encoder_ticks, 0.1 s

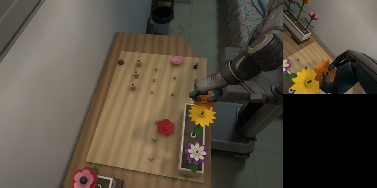R joints -66 19 2 66 -33 79 68, 325 416 352, -2 3 -100, 100 4 -2, 7, tips 15 25 91, 15 51 92, 5 37 53. Torso joints 573. Base. Camera 415 735 878, 16 -51 -85, -98 -18 -7
1297,2267,2068,2795,1677,2943,2819,7,15,25,91,15,51,92,5,37,53,573,0,0,2048

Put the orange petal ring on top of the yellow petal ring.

1295,2265,2068,2811,1675,2933,2830,0,15,30,89,16,46,90,5,37,53,573,0,0,2048
